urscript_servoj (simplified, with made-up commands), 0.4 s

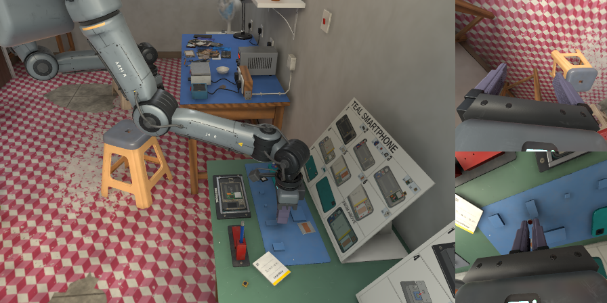R joints 9 14 65 69 27 -84 -33, 220 -687 43, 0 -1 -100, 86 52 0, 11. L joints 12 -6 -25 78 -4 -92 30, 462 37 81, 0 0 -100, 0 100 0, 94. Torso joints 609. Base. Camera -414 -901 721, 69 44 -58, 55 -83 3
right: servoj([0.1618, 0.2388, 1.1296, 1.1967, 0.4676, -1.4627, -0.5820])
right: rq_move(226)
left: servoj([0.2105, -0.1019, -0.4333, 1.3689, -0.0781, -1.6030, 0.5223])
left: rq_move(0)
set_torso([0.609])
set_base([0.000, 0.000, 0.0000])

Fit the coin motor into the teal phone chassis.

right: servoj([0.1152, 0.0796, 0.9262, 1.3988, 0.8742, -1.5079, -0.1907])
right: rq_move(228)
